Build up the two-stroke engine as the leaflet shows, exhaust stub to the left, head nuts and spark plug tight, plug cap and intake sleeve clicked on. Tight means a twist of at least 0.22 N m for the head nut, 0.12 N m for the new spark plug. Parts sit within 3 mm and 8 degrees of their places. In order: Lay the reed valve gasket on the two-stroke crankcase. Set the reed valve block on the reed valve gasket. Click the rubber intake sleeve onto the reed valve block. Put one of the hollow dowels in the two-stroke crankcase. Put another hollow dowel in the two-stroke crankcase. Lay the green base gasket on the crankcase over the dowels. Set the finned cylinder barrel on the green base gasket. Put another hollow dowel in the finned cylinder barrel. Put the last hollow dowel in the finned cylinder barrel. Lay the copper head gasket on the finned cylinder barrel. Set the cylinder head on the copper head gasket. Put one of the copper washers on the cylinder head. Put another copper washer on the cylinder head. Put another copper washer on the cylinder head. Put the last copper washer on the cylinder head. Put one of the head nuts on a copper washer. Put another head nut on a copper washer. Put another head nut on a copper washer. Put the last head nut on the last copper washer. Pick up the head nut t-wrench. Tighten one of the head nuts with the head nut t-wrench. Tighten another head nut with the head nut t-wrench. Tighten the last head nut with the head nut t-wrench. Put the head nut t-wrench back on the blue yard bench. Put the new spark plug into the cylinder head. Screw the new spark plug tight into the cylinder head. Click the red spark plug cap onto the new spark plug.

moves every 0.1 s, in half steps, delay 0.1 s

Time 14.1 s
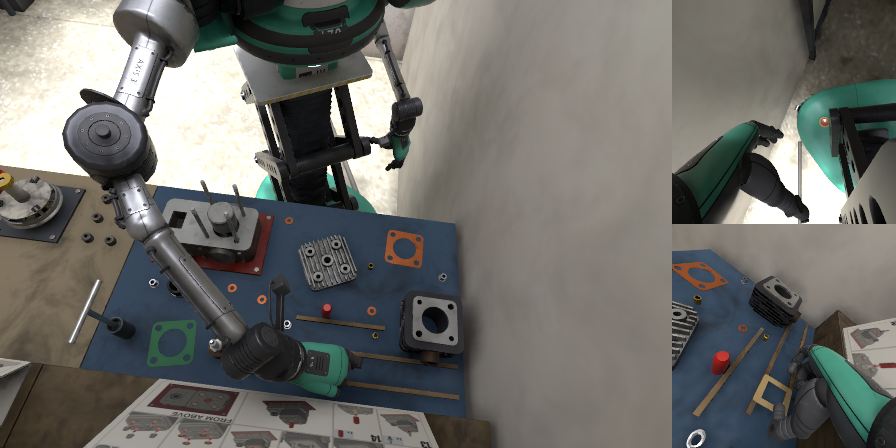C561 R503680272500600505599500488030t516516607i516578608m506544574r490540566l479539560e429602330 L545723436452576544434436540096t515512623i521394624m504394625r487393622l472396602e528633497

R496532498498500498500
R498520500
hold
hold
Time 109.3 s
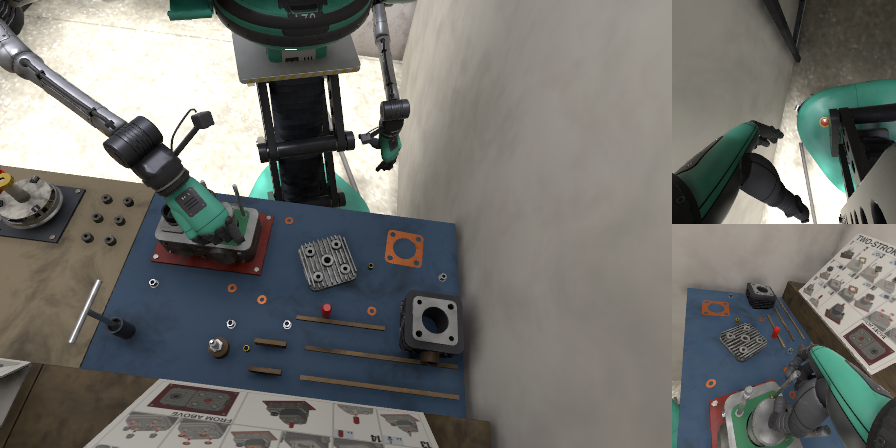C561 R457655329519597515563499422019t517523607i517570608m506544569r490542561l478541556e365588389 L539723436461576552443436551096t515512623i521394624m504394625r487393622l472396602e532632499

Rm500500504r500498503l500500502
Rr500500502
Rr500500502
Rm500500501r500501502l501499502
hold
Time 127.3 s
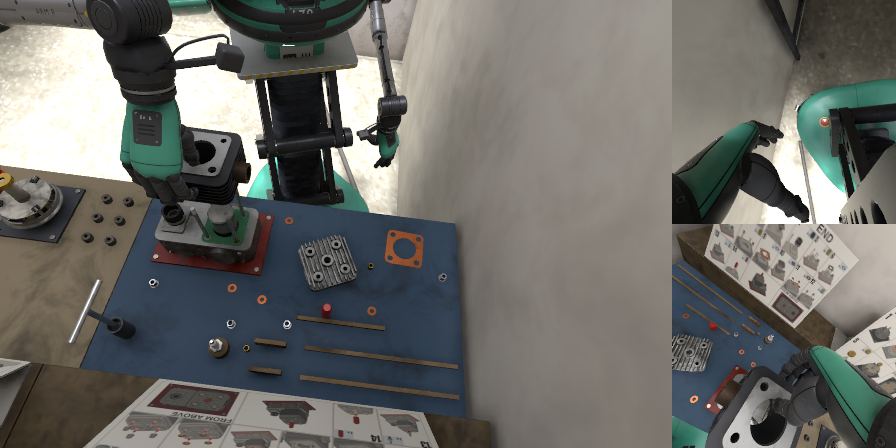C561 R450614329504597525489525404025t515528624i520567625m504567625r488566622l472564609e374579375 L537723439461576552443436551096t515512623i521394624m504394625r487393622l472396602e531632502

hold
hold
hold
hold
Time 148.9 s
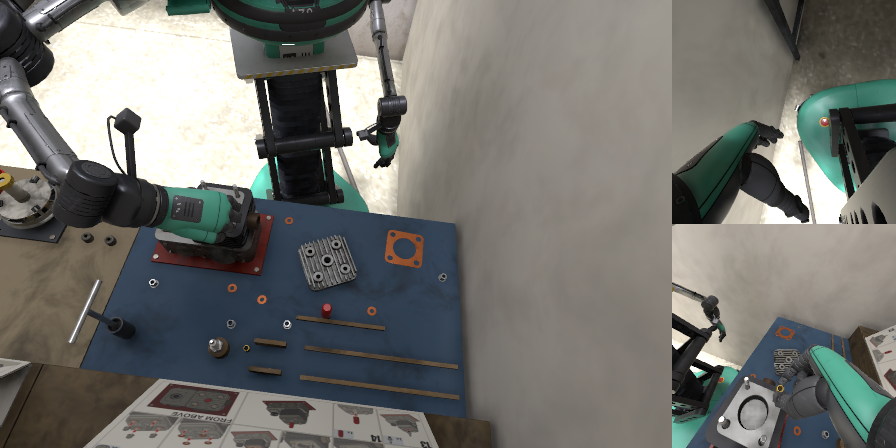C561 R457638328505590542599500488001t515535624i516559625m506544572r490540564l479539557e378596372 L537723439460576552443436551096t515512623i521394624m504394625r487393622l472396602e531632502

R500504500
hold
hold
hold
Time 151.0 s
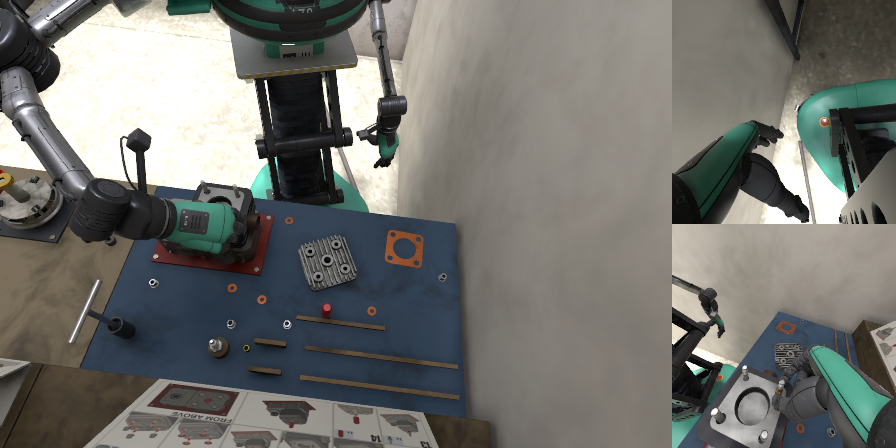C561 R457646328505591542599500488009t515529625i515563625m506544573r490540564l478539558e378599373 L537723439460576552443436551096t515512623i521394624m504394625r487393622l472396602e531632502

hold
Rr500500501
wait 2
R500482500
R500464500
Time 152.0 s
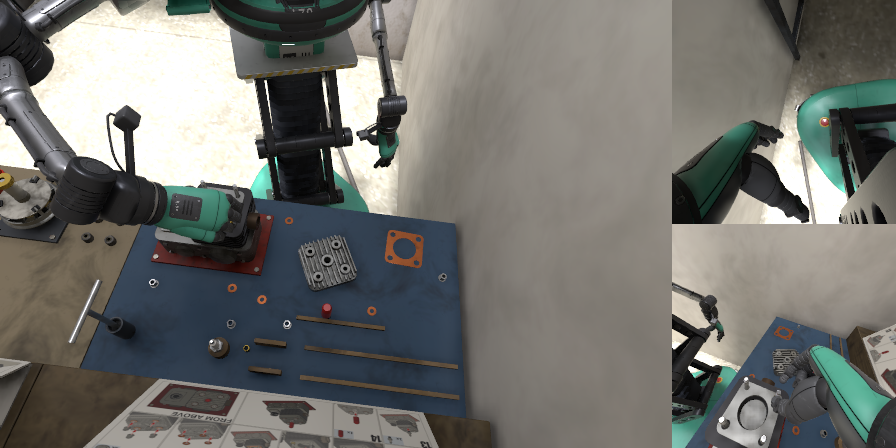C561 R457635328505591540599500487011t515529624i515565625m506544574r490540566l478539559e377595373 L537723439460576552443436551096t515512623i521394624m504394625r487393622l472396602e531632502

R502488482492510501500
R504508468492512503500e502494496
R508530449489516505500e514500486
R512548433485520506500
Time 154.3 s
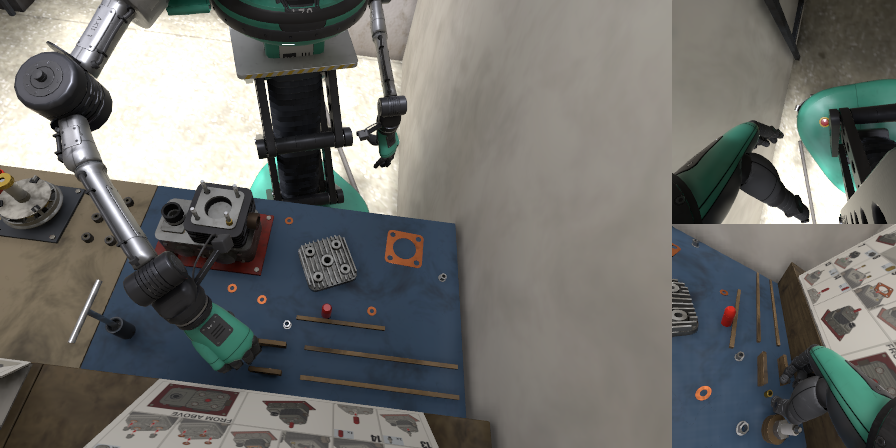C561 R465673279500600500580500440011t515529624i515565625m506544574r490540566l478539559e399607360 L537723439460576552443436551096t515512623i521394624m504394625r487393622l472396602e531632502

R502534500
R500536500
R500532500
R500522500
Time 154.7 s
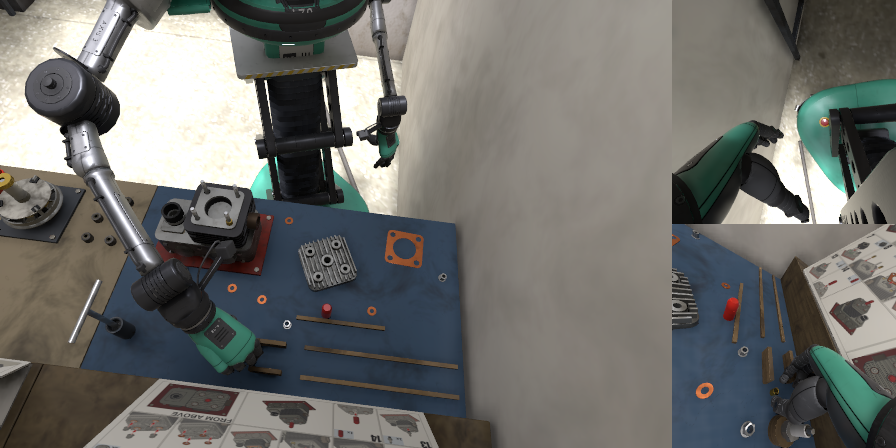C561 R465680279500600500580500440011t515529624i515565625m506544574r490540566l478539559e402610360 L537723439460576552443436551096t515512623i521394624m504394625r487393622l472396602e531632502

hold
R500504500
hold
Rt500506500i500496500
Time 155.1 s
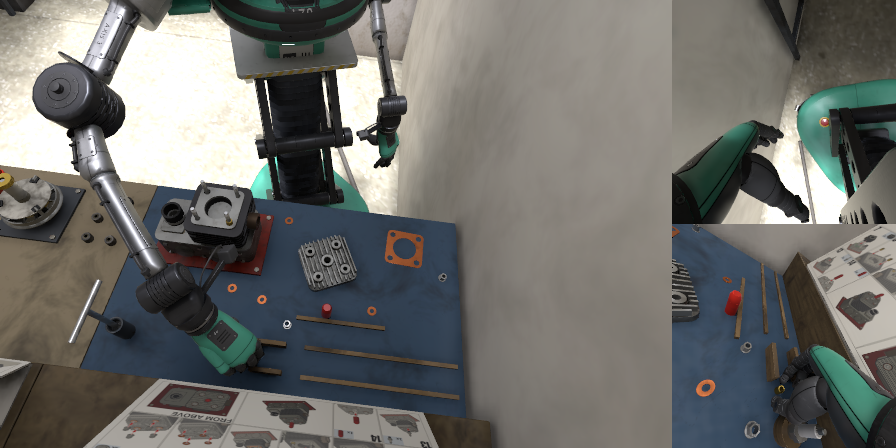C561 R465682279500600500580500440011t515529624i515565625m506544574r490540566l478539559e403611360 L537723439460576552443436551096t515512623i521394624m504394625r487393622l472396602e531632502

hold
Ri500496500
Rt500505500i500495500
Rt500505500i500495500
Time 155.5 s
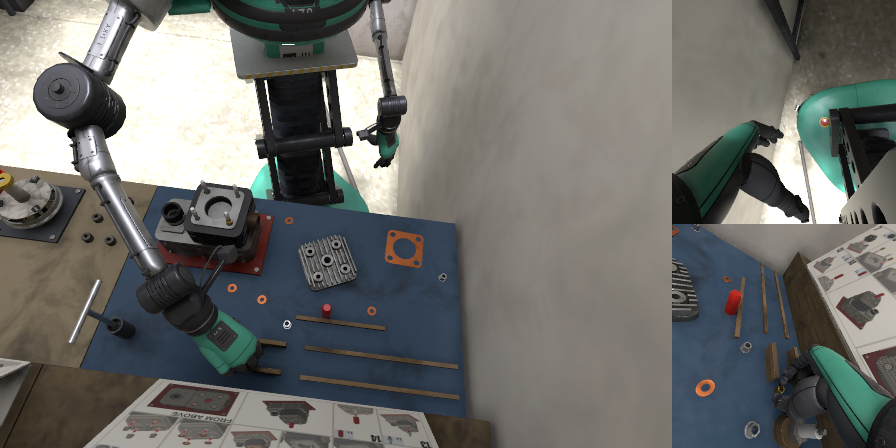C561 R465682279500600500580500440003t515534625i516561625m506544574r490540566l478539559e403611360 L537723439460576552443436551096t515512623i521394624m504394625r487393622l472396602e531632502

Rt500505500i501495500
Rt500502499i500498499r500500499
Rm500499499l501500499
Rm500499498r500500498
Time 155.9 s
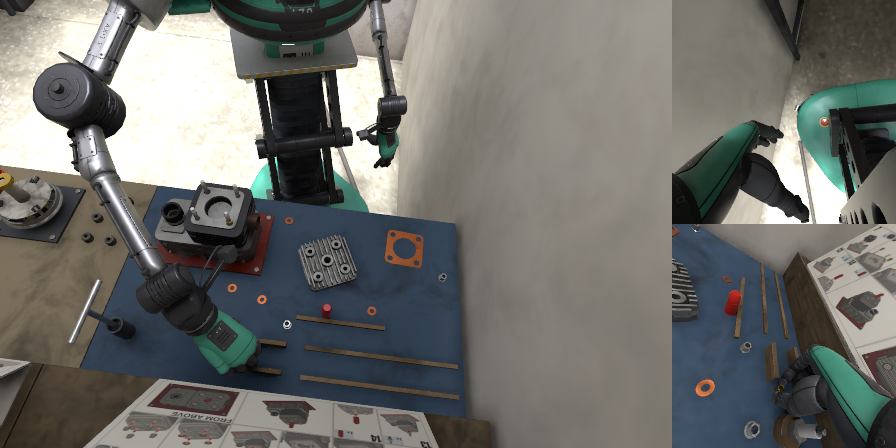C561 R465682279500600500580500440001t515536625i516559626m506544574r490540566l478539559e403611360 L537723439460576552443436551096t515512623i521394624m504394625r487393622l472396602e531632502

Rl501500498
hold
hold
R500480500
R500456500500498500500
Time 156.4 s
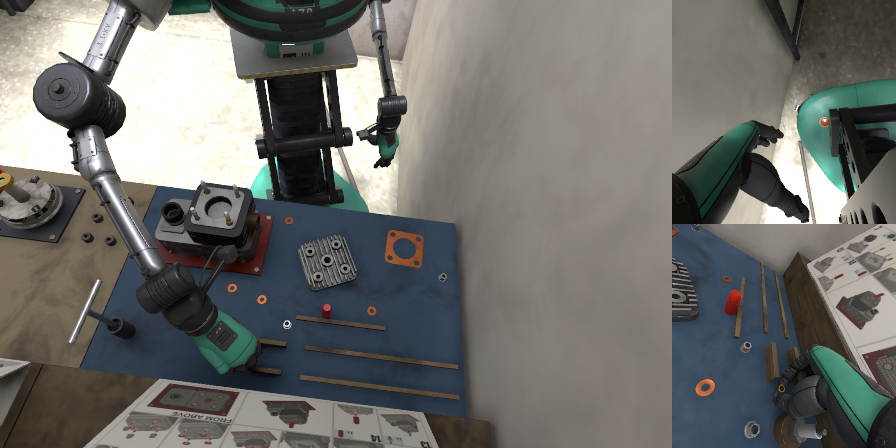C561 R465682279500600500580500440001t515535625i516559625m506543572r490540564l479539557e402610360 L537723439460576552443436551096t515512623i521394624m504394625r487393622l472396602e531632502

R500428500500494500500e480466496
R500408502500490500500e478460495
R497398512500484500500e472460500
R491400527502480500500e465464508
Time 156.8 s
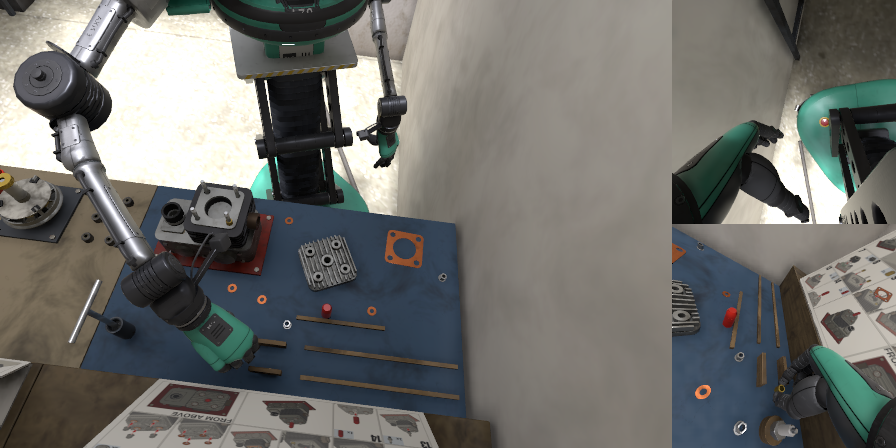C561 R465666279500600499583500444001t515535624i516559625m506543572r490540564l479539557e397603360 L537723439460576552443436551096t515512623i521394624m504394625r487393622l472396602e531632502

R481418556502476500500e449470522
R473434583502472500500e433474538
R467444605502468498500e423476551
R463450618502466498500e422474561
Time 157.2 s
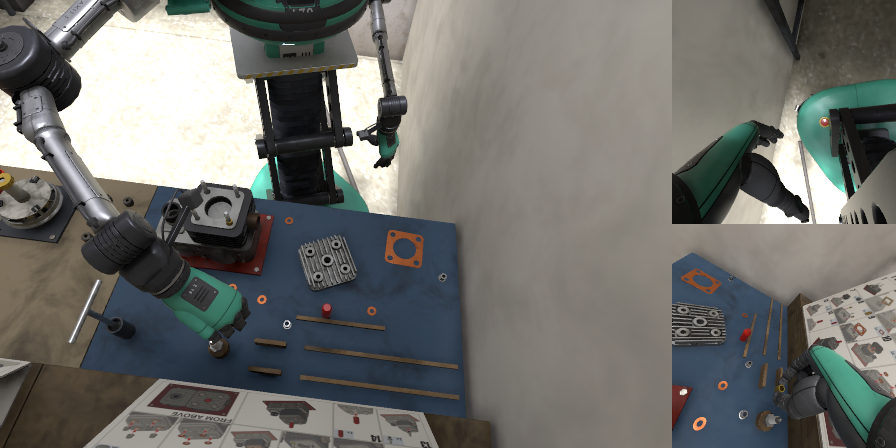C561 R461649293500600499592500460001t515535624i516559625m506543572r490540564l479539557e383597367 L537723439460576552443436551096t515512623i521394624m504394625r487393622l472396602e531632502

R460452624502464500500
R462450626502464500500
R462452626504464500500
R462454622504466500500
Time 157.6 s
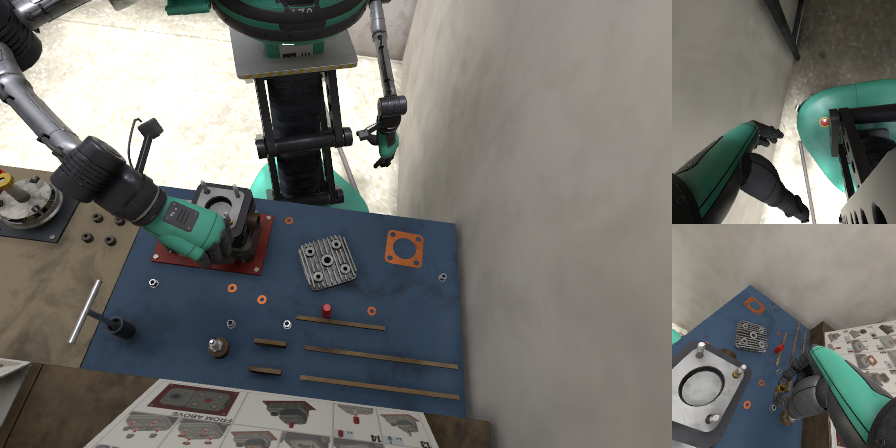C561 R453639319500600498599500485001t515535624i516559625m506543572r490540564l479539557e369590382 L537723439460576552443436551096t515512623i521394624m504394625r487393622l472396602e531632502

R466458611504468500500
R470466595504472500500
R479482572504478499500
R486500551502484498500
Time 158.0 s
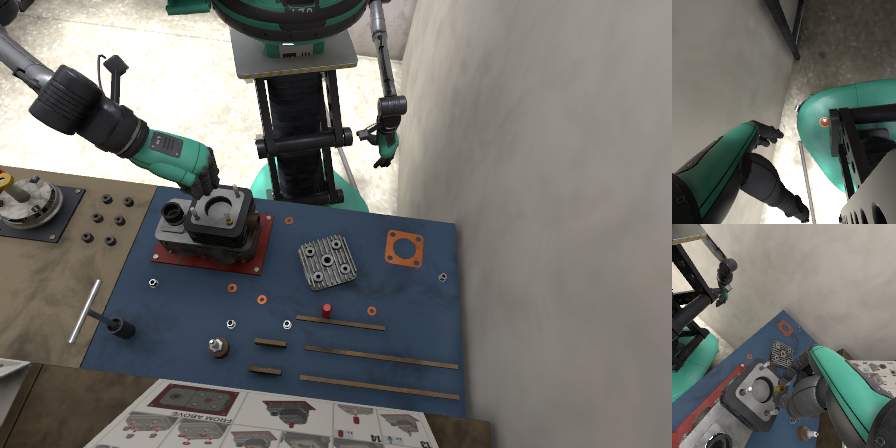C561 R446631341500600499600500506001t515535624i516559625m506543572r490540564l479539557e362584395 L537723439460576552443436551096t515512623i521394624m504394625r487393622l472396602e531632502

R491518527502488500500
R497526510
R500520502502498500500
hold
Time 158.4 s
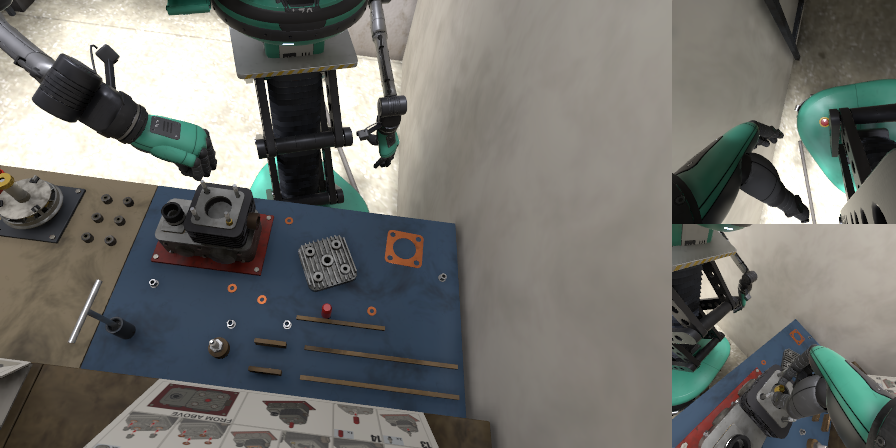C561 R444634346500600500599500513001t515535624i516559625m506543572r490540564l479539557e361584397 L537723439460576552443436551096t515512623i521394624m504394625r487393622l472396602e531632502

hold
hold
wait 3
R498508498
R497514496
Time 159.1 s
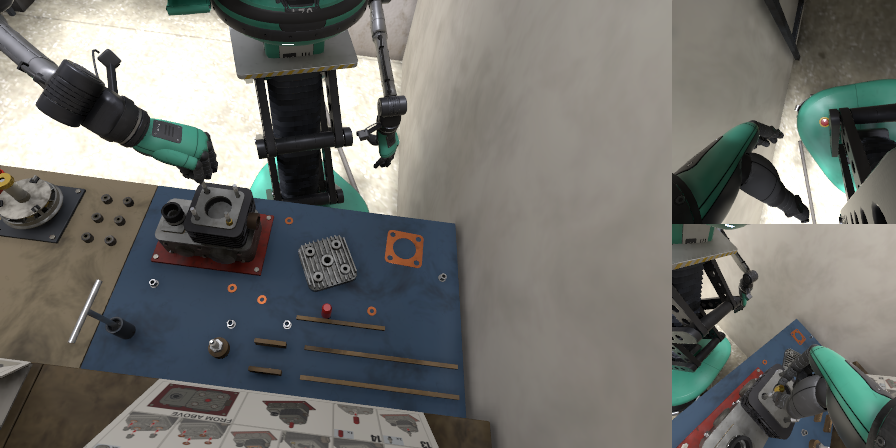C561 R444635346500600500599500513001t515535624i516559625m506543572r490540564l479539557e361584397 L537723439460576552443436551096t515512623i521394624m504394625r487393622l472396602e531632502

R496514498
R498510500
R500508500
R502506500
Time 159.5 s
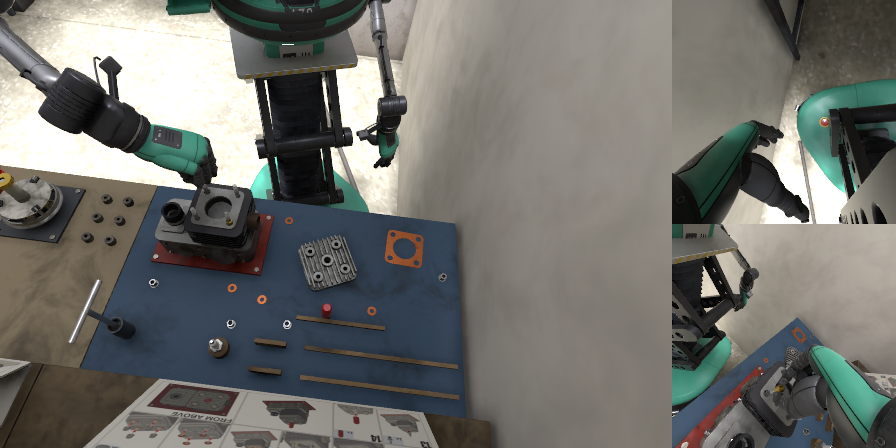C561 R444638345500600500599500513001t515535624i516559625m506543572r490540564l479539557e361584397 L537723439460576552443436551096t515512623i521394624m504394625r487393622l472396602e531632502

hold
hold
R500500500
hold
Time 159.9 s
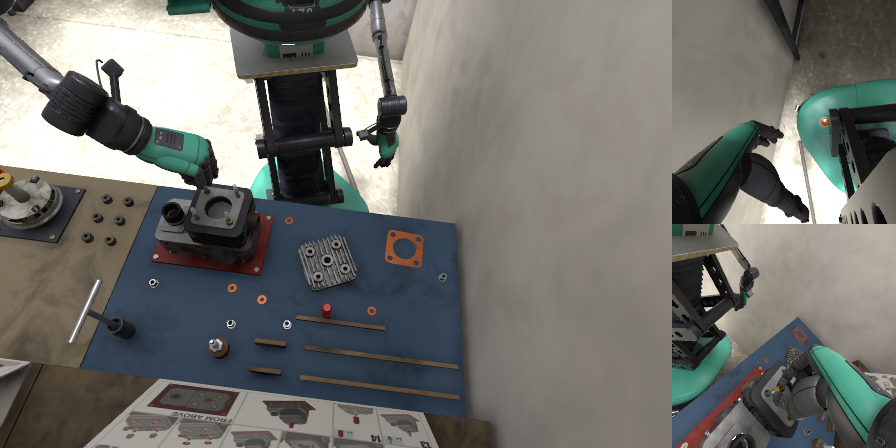C561 R444638345500600500599500513001t515535624i516559625m506543572r490540564l479539557e361584397 L537723439460576552443436551096t515512623i521394624m504394625r487393622l472396602e531632502

R500502500
R500508502
R500518502
R500526502
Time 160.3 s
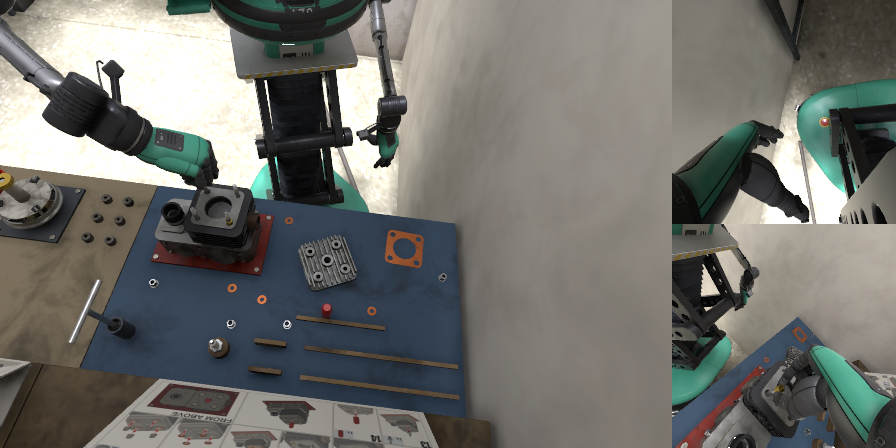C561 R444640346500600500599500513001t515535624i516559625m506543572r490540564l479539557e361584397 L537723439460576552443436551096t515512623i521394624m504394625r487393622l472396602e531632502

R502530502500498500500
R502526502
R501520504
Rt501503499m500500499r500501499
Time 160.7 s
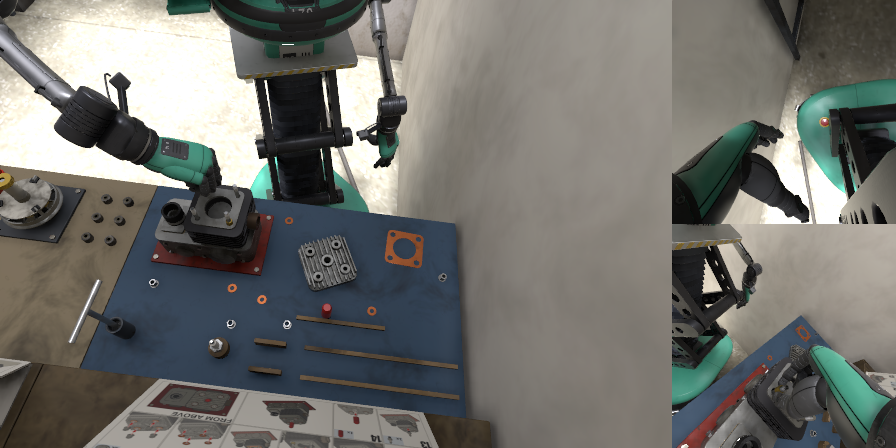C561 R444645346500600500599500514001t515535625i516559625m506543572r490540564l479539557e361585396 L537723439460576552443436551096t515512623i521394624m504394625r487393622l472396602e531632502

R500502502
hold
hold
Rt501502500i500499500
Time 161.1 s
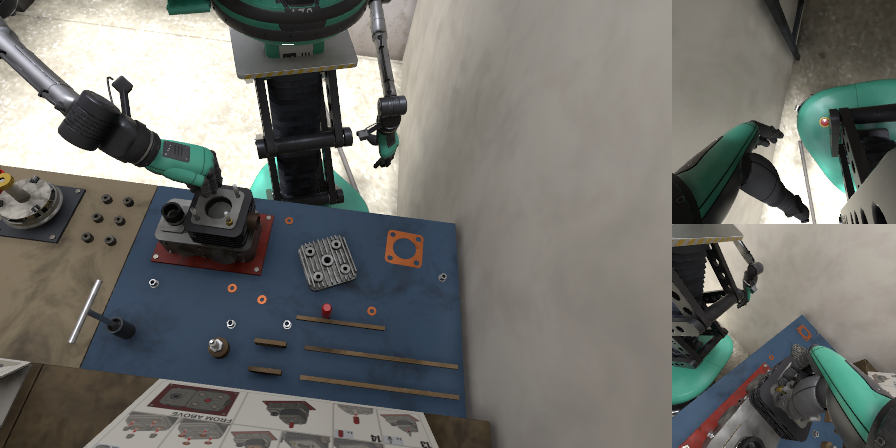C561 R444646346500600500599500514001t515535624i516559625m506543571r490541563l479539557e361585397 L537723439460576552443436551096t515512623i521394624m504394625r487393622l472396602e531632502

Rt500501500
Rt500499500i500501500
Rt500499500
Rt500498500i500502500
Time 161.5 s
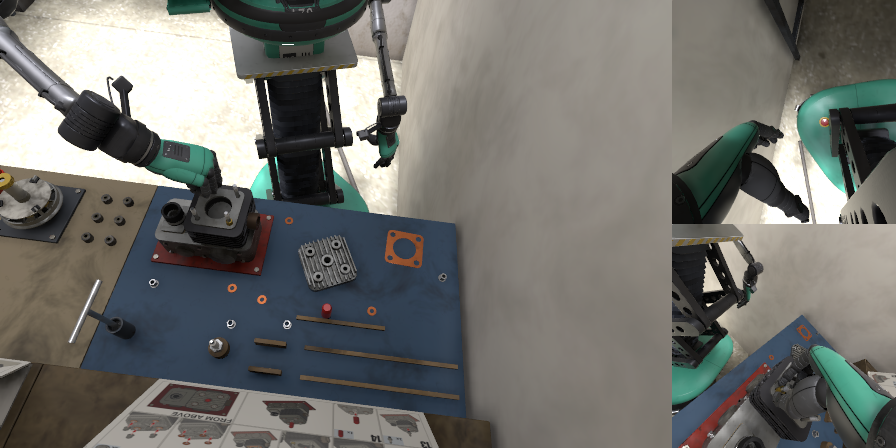C561 R444646346500600500599500514002t515534625i516559625m506543571r490541563l479539557e361585397 L537723439460576552443436551096t515512623i521394624m504394625r487393622l472396602e531632502

Rt500497500i500503500
Rt500495500i499505500m500500501r500500501
Rm500500502r500500502l500500501
Rt500497500l500500502
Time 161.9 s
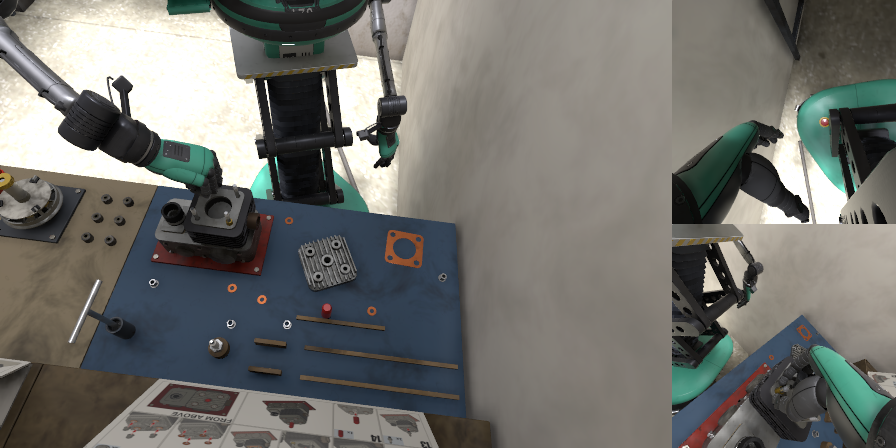C561 R444646346500600500599500514008t515531625i515563625m506543572r490541564l479539557e361585397 L537723439460576552443436551096t515512623i521394624m504394625r487393622l472396602e531632502

Rm500500502r500500502
Ri500501500
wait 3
R500500498
R500500496500502500500t500504500i500498500
Rt500506500i500495500
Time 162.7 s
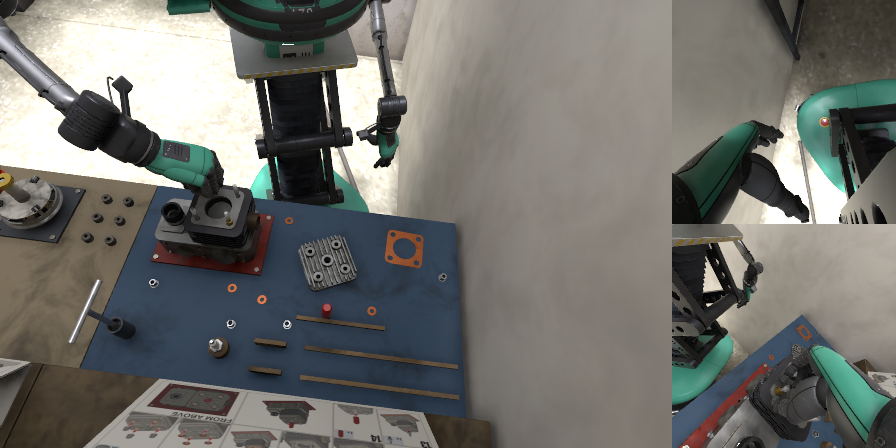C561 R444646346500600500599500514010t515529625i515565625m507543574r490541566l479539559e361585396 L537723439460576552443436551096t515512623i521394624m504394625r487393622l472396602e531632502

hold
Rt500505500i500495500
Rt500505500i500495500
Rt500501500i500495500
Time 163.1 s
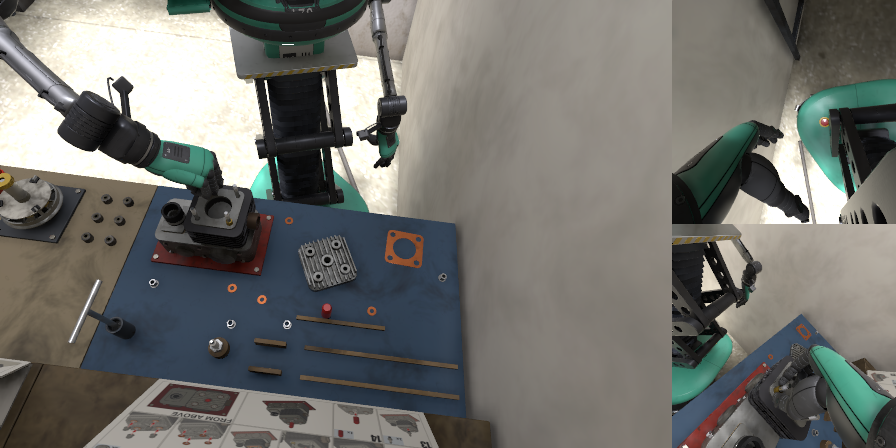C561 R444646346500600500599500513002t515535625i516560626m507543574r490541566l479539559e361585396 L537723439460576552443436551096t515512623i521394624m504394625r487393622l472396602e531632502

Rt500503499i500497499
Rm500500498r500500499l500500499
Rt501503499r500500498
R500496500m500500498
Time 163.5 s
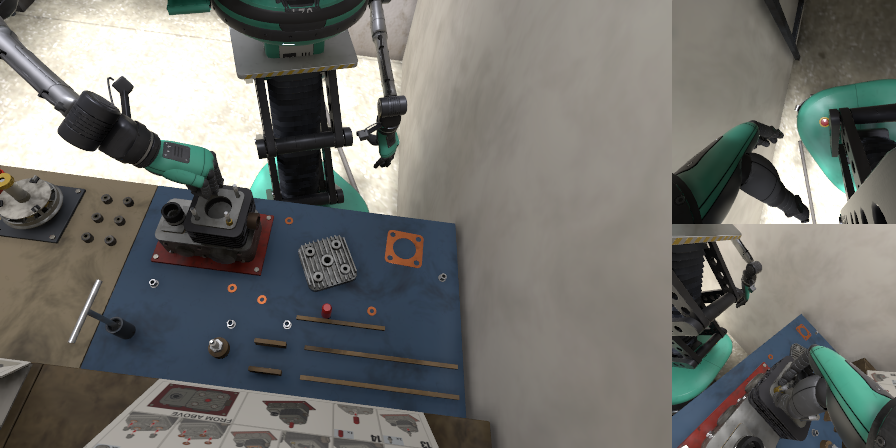C561 R444646346500600500599500513001t515535625i516559626m507543573r490541565l479539559e361585396 L537723439460576552443436551096t515512623i521394624m504394625r487393622l472396602e531632502

R500494500
hold
R500498502
R500500504
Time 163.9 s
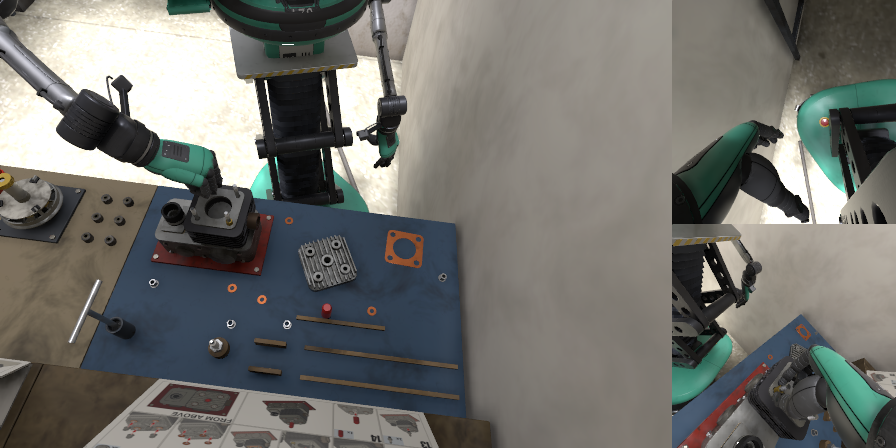C561 R444646346500600500599500513001t515535625i516559626m507544572r490541564l479539558e361585397 L537723439460576552443436551096t515512623i521394624m504394625r487393622l472396602e531632502

R500502502
R500504502
R500504500t500502499i500499499m500500499l500500499
Rt500501500i500499500
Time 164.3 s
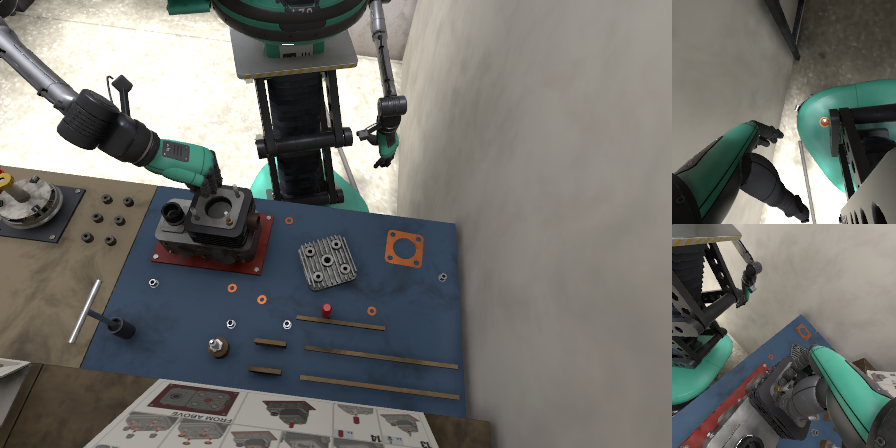C561 R444646346500600500599500513001t515535625i516559626m507544572r490541564l479539558e361585397 L537723439460576552443436551096t515512623i521394624m504394625r487393622l472396602e531632502

Rt500499500i500501500m500500501l500500501
Rt500498500i500501500m500500501l500500501
Rt500498500i500502500
Rt500497500i499503500
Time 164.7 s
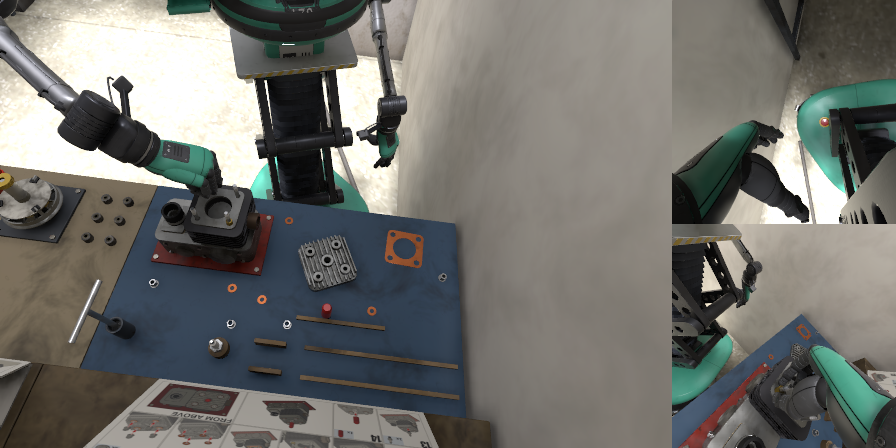C561 R444646346500600500599500513003t515534625i516560625m507544573r490541564l478539558e361585397 L537723439460576552443436551096t515512623i521394624m504394625r487393622l472396602e531632502

Rt500494500i499506500
Rt500495500m500500501r500500501
Rt500497500i500503500r500500502l501500501
hold
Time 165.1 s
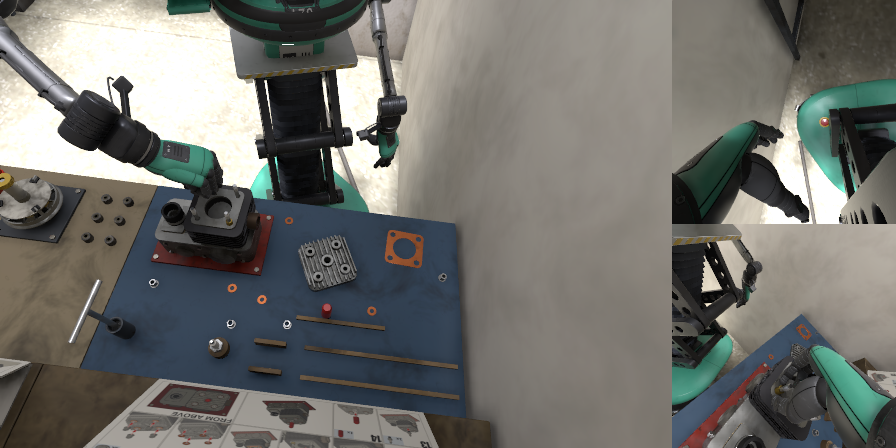C561 R444646346500600500599500513011t515528625i515565625m507544573r490541564l478539559e361585397 L537723439460576552443436551096t515512623i521394624m504394625r487393622l472396602e531632502

hold
Rm500500501
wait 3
R500500498t500504500i500497500
Rt500506500i500495500
Rt500506500i500495500
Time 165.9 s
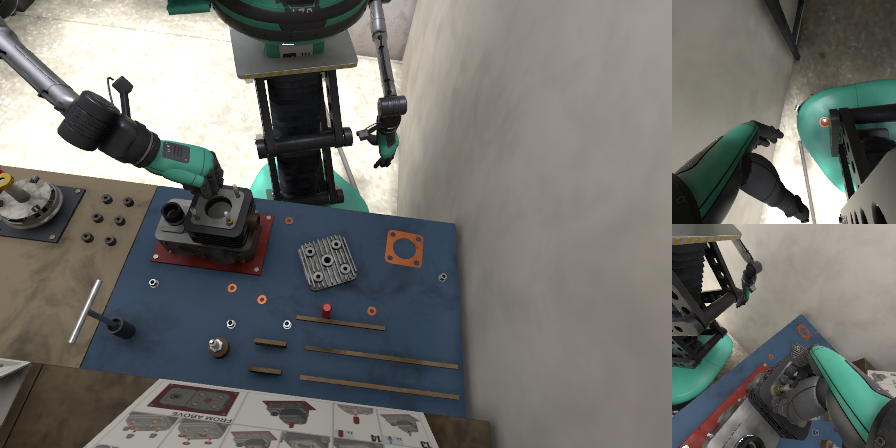C561 R444646346500600500599500513007t515531625i515563626m507544574r490541566l479539559e361585396 L537723439460576552443436551096t515512623i521394624m504394625r487393622l472396602e531632502

Rt500505500i500494500
Rt500505500i501495500
Rt500505500i501494500
Rt500503499i500497499m500500499
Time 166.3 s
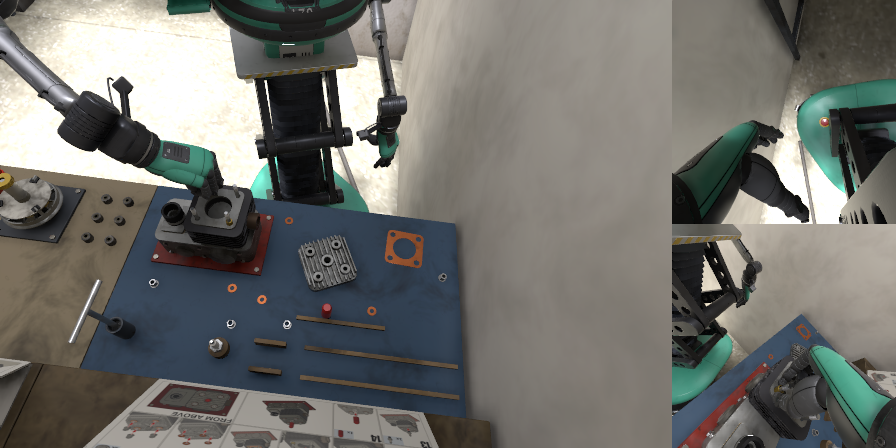C561 R444646346500600500599500513001t515535625i516559626m507544574r490541566l479539559e361585396 L537723439460576552443436551096t515512623i521394624m504394625r487393622l472396602e531632502

Rm500500498r500500499l500500499
Rr500500498
R500496500t501502499m500500498l500501498
R500494500
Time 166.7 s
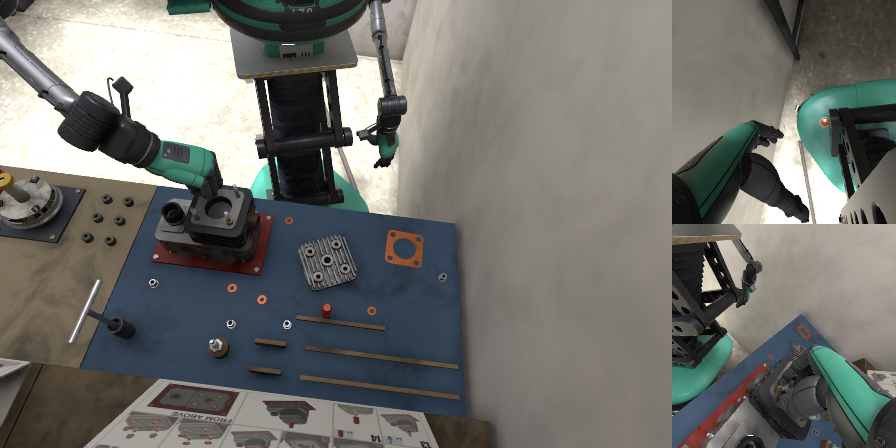C561 R444646346500600500599500513001t515535625i516559626m507544572r490541564l479539558e361585396 L537723439460576552443436551096t515512623i521394624m504394625r487393622l472396602e531632502

R498494502
R498498502
R500502502
R500504502
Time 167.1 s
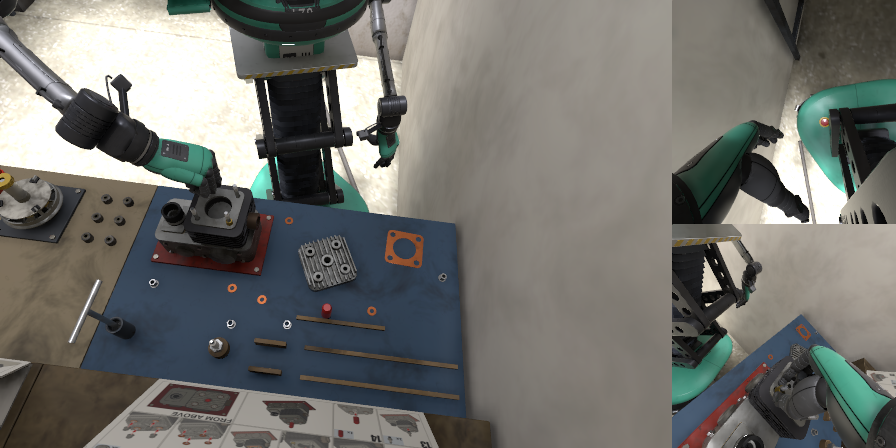C561 R444646346500600500599500513001t515535624i516559626m507544572r490541564l479540557e361585397 L537723439460576552443436551096t515512623i521394624m504394625r487393622l472396602e531632502

hold
R498502500
R500502500t500501500i500499500
Rt500499500i500501500
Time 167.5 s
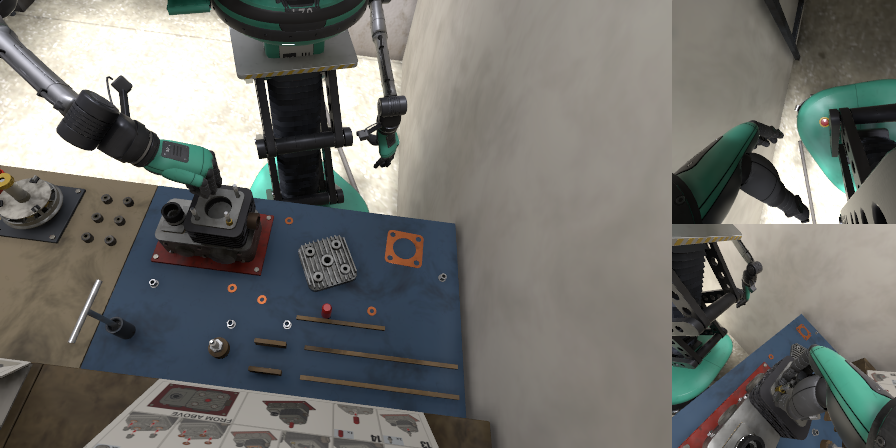C561 R444646346500600500599500513001t515535624i516559626m507544572r490541564l479540557e361585397 L537723439460576552443436551096t515512623i521394624m504394625r487393622l472396602e531632502

Rt500498500i500501500
Rt500497500i500502500
Rt500497500i499503500
Rt500494500i499506500
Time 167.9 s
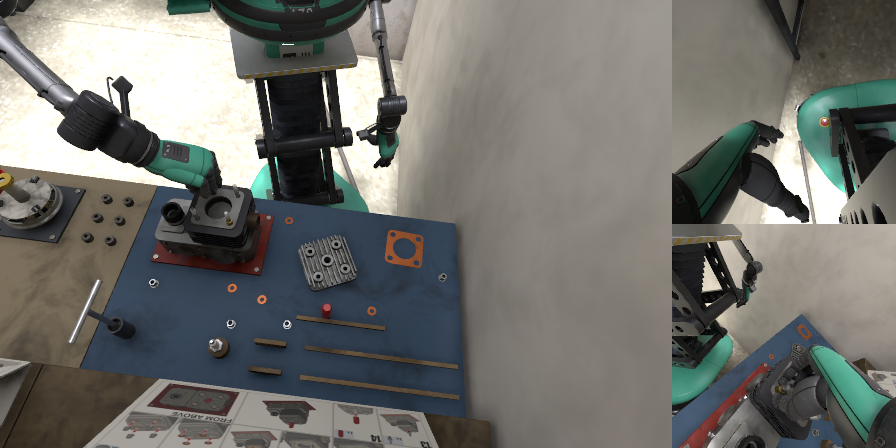C561 R444646346500600500599500513005t515533624i515561626m507544572r490541564l479540557e361585397 L537723439460576552443436551096t515512623i521394624m504394625r487393622l472396602e531632502

Rt500496500m500500501r500500501l500500501
Ri500503499m500500502r500500502
hold
Rl500499501
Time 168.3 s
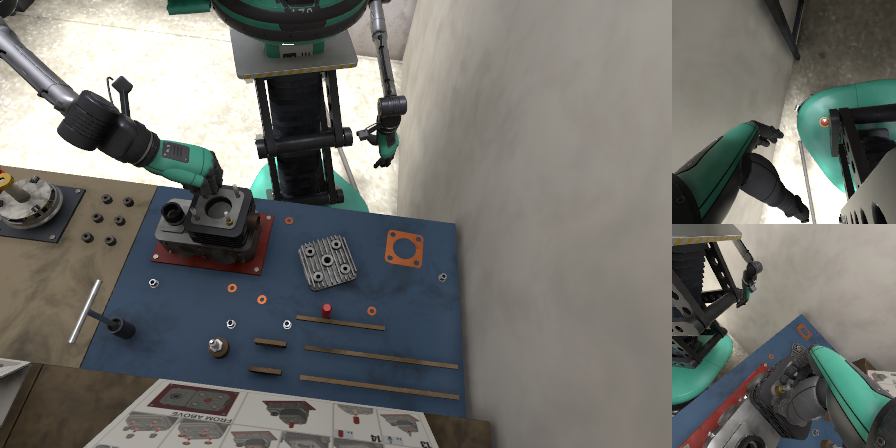C561 R444646346500600500599500513011t515529624i515565625m507544574r490540566l478540559e361585397 L537723439460576552443436551096t515512623i521394624m504394625r487393622l472396602e531632502

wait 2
R500500498m499500501
R500498496t500503500i500499500
Rt500505500i500497500
Rt500505500
